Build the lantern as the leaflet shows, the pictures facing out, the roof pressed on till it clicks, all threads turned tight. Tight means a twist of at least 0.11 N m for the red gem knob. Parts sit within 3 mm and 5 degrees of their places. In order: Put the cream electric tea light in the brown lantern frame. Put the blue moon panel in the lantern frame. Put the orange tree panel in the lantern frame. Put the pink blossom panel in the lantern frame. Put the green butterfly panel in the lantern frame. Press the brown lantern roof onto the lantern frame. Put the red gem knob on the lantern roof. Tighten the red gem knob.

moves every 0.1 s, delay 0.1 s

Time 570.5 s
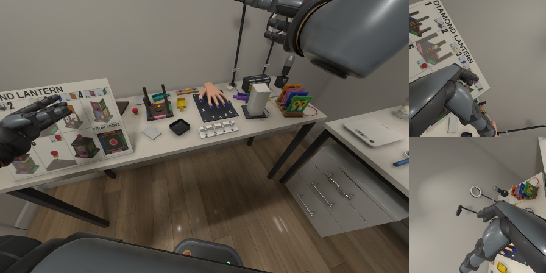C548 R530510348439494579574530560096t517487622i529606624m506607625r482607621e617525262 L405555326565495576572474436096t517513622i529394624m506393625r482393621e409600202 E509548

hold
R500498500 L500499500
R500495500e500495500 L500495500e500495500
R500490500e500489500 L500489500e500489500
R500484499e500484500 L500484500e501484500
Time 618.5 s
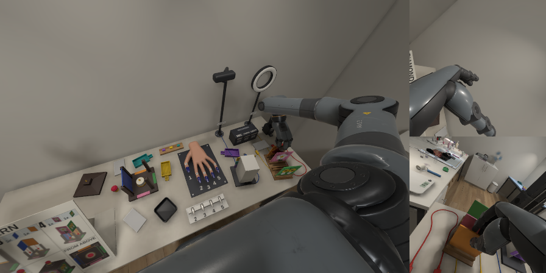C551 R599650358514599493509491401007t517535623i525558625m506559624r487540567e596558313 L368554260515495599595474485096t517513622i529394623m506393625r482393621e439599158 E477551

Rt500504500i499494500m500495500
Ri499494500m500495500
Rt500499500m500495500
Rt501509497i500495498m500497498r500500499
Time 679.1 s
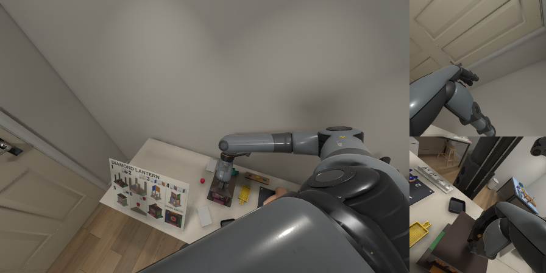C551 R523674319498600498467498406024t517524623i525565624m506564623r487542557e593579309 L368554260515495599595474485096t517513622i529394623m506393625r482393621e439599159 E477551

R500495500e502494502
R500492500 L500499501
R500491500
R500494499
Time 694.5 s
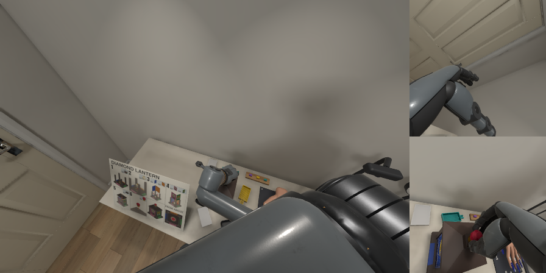C551 R524666320500600501581500558021t517527623i525563625m506566624r486543556e578617254 L368553260515495599595474485096t517513622i529394623m506393625r482393621e439599158 E477551

Re523488538
Re520486538
Re515487531
R502502498
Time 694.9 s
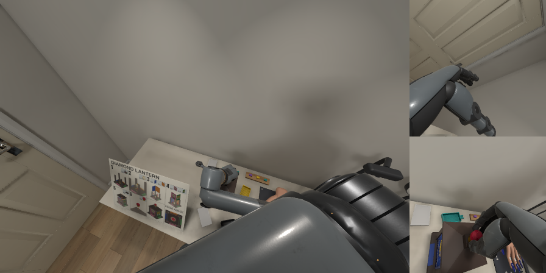C551 R524666320500600501581500558021t517527623i525563625m506566624r486543556e586612269 L368554260515495599595474485096t517513622i529394623m506393625r482393621e439599158 E477551

hold
hold
Rt501514497i500493498m500492498
Rt500504499i500498499m500497499
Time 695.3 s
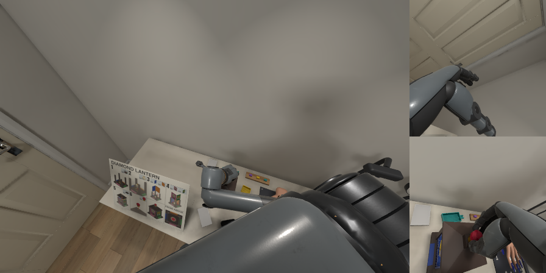C551 R524666320500600500581500558021t517527623i525563625m506566624r486543556e587611270 L368554260515495599595474485096t517513622i529394623m506393625r482393621e439599158 E477551

Rt500499500i500501500m500501500
Rt500499500i500501500m500501500
Rt500498500i500502500m500502500
Rt500498500i500502500m500502500
Rt500495500i501507500m500505500r500499502
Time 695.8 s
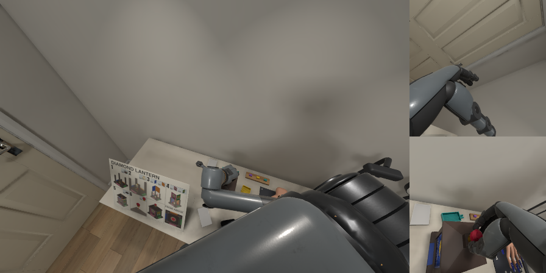C551 R524667320500600500581500558027t517524623i525567625m506568624r486543556e587611270 L368554260515495599595474485096t517513622i529394623m506393625r482393621e439599158 E477551

Ri501507500r500498506
Rt500498500r500498507
Ri500502500r500498506
R500500501500499500500r500499505
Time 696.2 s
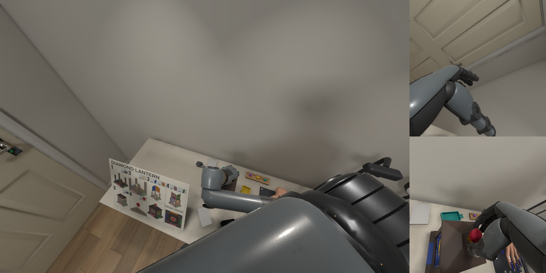C551 R524667319500600500581500558036t517520623i526574625m506572624r487541562e587611270 L368554260515495599595474485096t517513622i529394623m506393625r482393621e439599158 E477551

R499500502500491500500i500499500
R498499503500480500500e518486512
R498498503500464500500r500500501
R498497502500451501500
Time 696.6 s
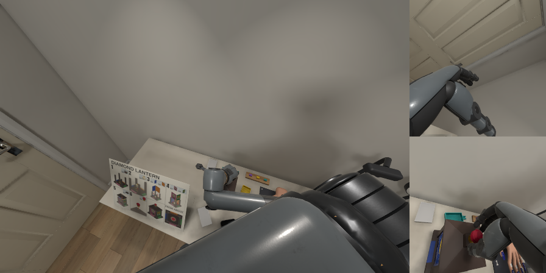C551 R524666320500600500567500574036t517521623i526573625m506573624r487540566e594605274 L368553260515495599595474485096t517513622i529394623m506393625r482393621e439599158 E477551

R498498500499444501500e543445522
R499500498499443500500
R499500498500444501500e528440521
R498500498499443501500
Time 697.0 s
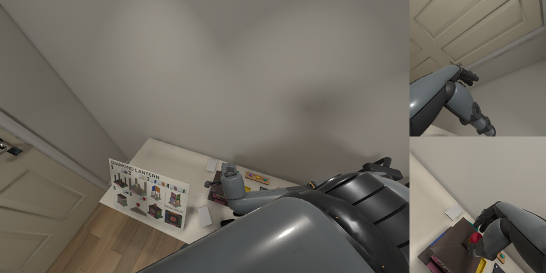C551 R523666320501600500493500600036t517521623i526573625m506573624r487540566e609582283 L368553260515495599595474485096t517513622i529394623m506393625r482393621e438599158 E477551

R498500499499443500500
R500500499499445500500
R501500499499451501500
R501500500499457501500
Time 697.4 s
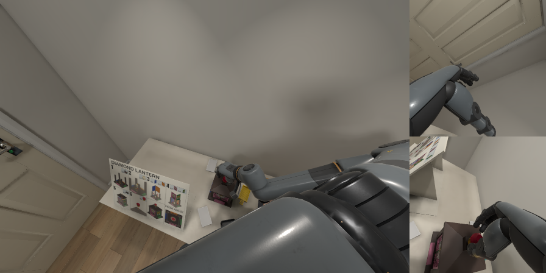C551 R523666319501600500423501563036t518520623i526573625m506573624r487540566e612564291 L368554260515495599595474485096t517513622i529394623m506393625r482393621e439599159 E477551

R500500500499461501500
R499499501499466501500t499501500
R500499502499470500500
R499499502500472500500
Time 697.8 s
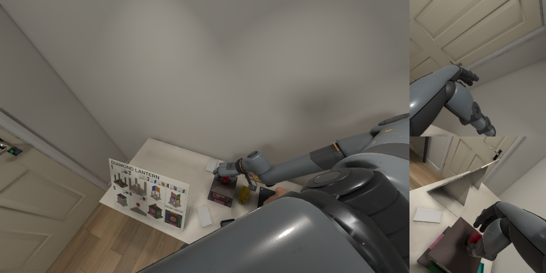C551 R522666319500600500401500513037t518519624i526573625m506573624r487540566e606554303 L368553260515495599595474485096t517513622i529394623m506393625r482393621e438599158 E477551

R499500501500470500500t498503500e476486530
R499500500499460500500
R502501499499450499500t498504500
R502500501499445499500
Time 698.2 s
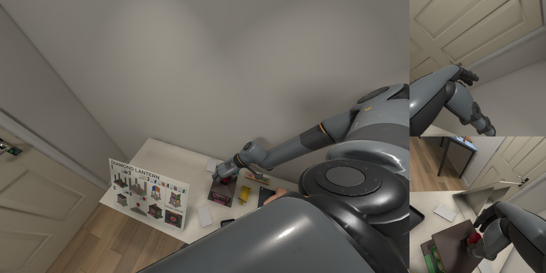C551 R523666318499600501408500462037t517519624i526573625m506573624r487540566e594549316 L368553260515495599595474485096t517513622i529394623m506393625r482393621e438599159 E477551

R501501501499443499500
R500500501500442499500t499504500
R500500501500442499500
R500499501500443499500t500503500
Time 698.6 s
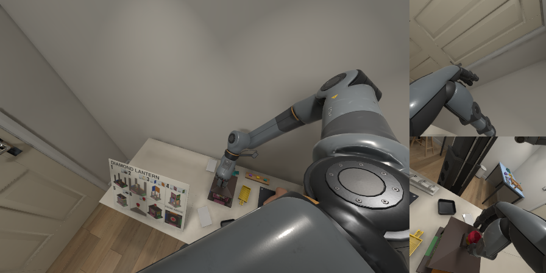C551 R524666318499600501466500406035t516521624i526573625m506573624r487540566e578550327 L368553260515495599595474485096t517513622i529394623m506393625r482393621e439599158 E477551

R500499501500444499500e459505516
R500500501500443499500t501501499
R499500502500446499500
R499500502500458499500
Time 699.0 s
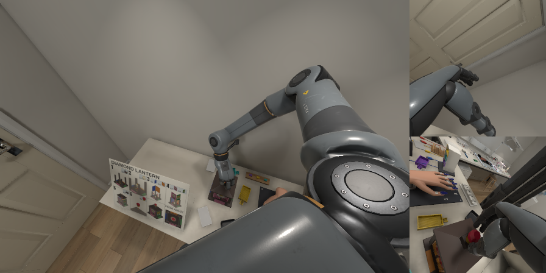C551 R525666319499600500547501412034t516523624i526573625m506573624r487540566e561550332 L368553260515495599595474485096t517513622i529394623m506393625r482393621e439599158 E477551

R499500501500472499500t500498500
R499500500500486499500
R500500500
hold
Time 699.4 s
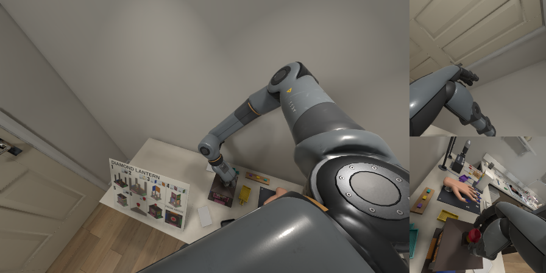C551 R525666319500600500575500433035t516521623i526573625m506573624r487540566e556550334 L368554260515495599595474485096t517513622i529394623m506393625r482393621e439599158 E477551

hold
R501501500
R502501500
hold
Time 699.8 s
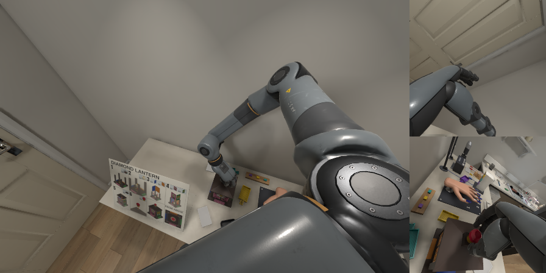C551 R525666319500600500574500433035t516521623i526573625m506573624r487540566e556550333 L368553260515495599595474485096t517513622i529394623m506393625r482393621e439599158 E477551

hold
hold
Rt501504500i500495500m500495500
hold
Rt500504500i500495500m500495500
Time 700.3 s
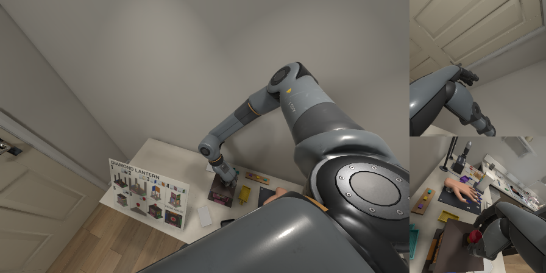C551 R525666319500600500574500433031t517523623i526571625m506570625r487540566e556550333 L368553260515495599595474485096t517513622i529394623m506393625r482393621e438599158 E477551

Rt500499500i500495500m500495500
Ri500495500m500495500
Ri499495500m500495500
Rt500504499i500498499m500499499
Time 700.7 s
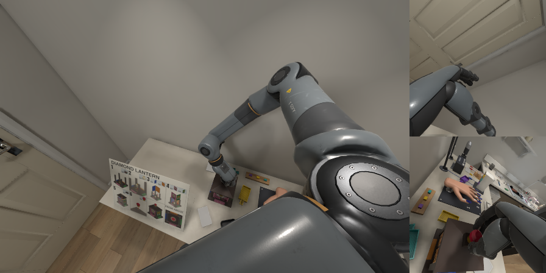C551 R526666319500600500574500433026t517522623i525565625m506565625r487540566e556550334 L368553260515495599595474485096t517513622i529394623m506393625r482393621e439599158 E477551

R500500501t501512498i500495498m500496498r500501498
Rt502520495i499492497m500493496r500500497
Rt502521495i499490497m500491496
R500500500500505500500i499489497m500490496r500500497
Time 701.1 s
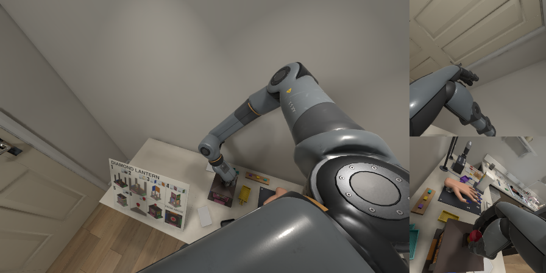C551 R526666319500600500574500433022t517525623i525564624m506564624r487540564e556550333 L368554260515495599595474485096t517513622i529394623m506393625r482393621e439599158 E477551

R500501500500512500500r500500497
R500503499501525500500r500500497
R500504498501539500500r500500497e527506494
R500504498500542501500e528504493
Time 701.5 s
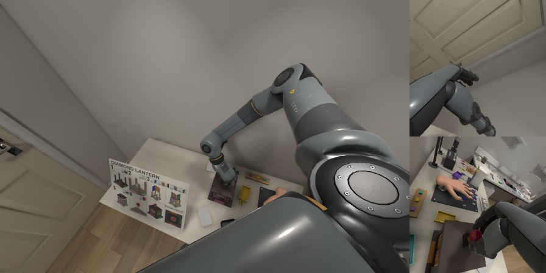C551 R525666319501600501554500416022t516526623i525564624m506564624r487540561e563551332 L368553260515495599595474485096t517513622i529394623m506393625r482393621e439599159 E477551

R500504498499534501500r500501497e524503493
R500504498500521500500e515503495
R500504498500509500500
Ri499490497r500501499
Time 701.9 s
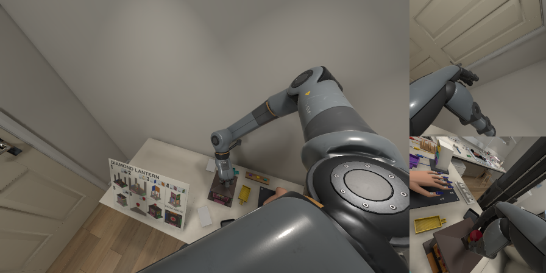C551 R525666319500600501515501401022t516525623i525563624m506564624r487541558e570551330 L368553260515495599595474485096t517513622i529394623m506393625r482393621e438599159 E477551

hold
hold
Re494500502
Re489495504
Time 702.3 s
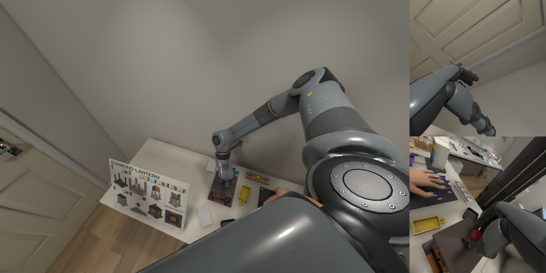C551 R525666319500600501514501401022t516525623i525563624m506564624r487542557e570551330 L368553260515495599595474485096t517513622i529394623m506393625r482393621e439599159 E477551

Re483490506
Re481489506
Re479488506
Re479491504
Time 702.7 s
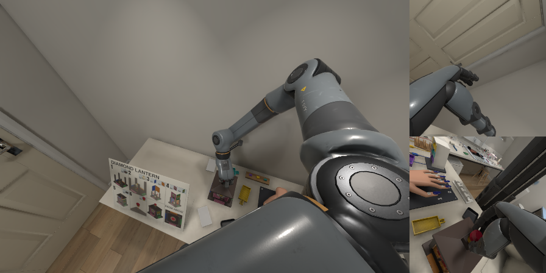C551 R525666319500600501514501401022t516525623i525563624m506563624r487542557e563545333 L368553260515495599595474485096t517513622i529394623m506393625r482393621e439599159 E477551

hold
hold
hold
Rt502519495i499492498m500492498r500501500
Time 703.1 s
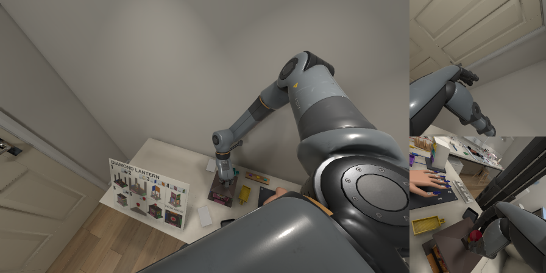C551 R525666319500600501514501401022t517525623i525563624m506564624r486543557e560543333 L368553260515495599595474485096t517513622i529394623m506393625r482393621e438599158 E477551

Rt501508498i500496499m500496499
Rt500499500i500501500m500500499r500499500
Rt500499500m500501500r500499500
Rt500499500i500502500m500502500
Rt500499500i500502500m500503500
Rt500497500i500504500m500504500
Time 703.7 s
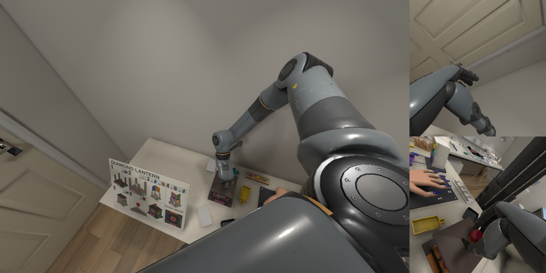C551 R525667319500600500514500401026t516522623i525565624m506565624r487542557e560544333 L368553260515495599595474485096t517513622i529394623m506393625r482393621e438599158 E477551

Rt500496500i501507500m500507500r500499504
Rt500497500m500506501r500498506
Rt501500500r500498506
Rt500501500i500502500r500500506
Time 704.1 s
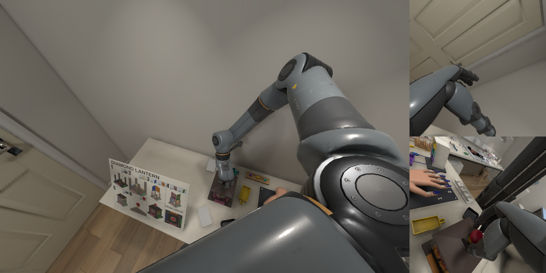C551 R525667319500600500514500401036t516519623i526572624m506572624r487540561e560544333 L368553260515495599595474485096t517513622i529394623m506393625r482393621e438599158 E477551

R500499501500497500500
R500498502500493500500t500501500e500502500
R500497502500489500500r500500501
R501497501500488500500e501504500
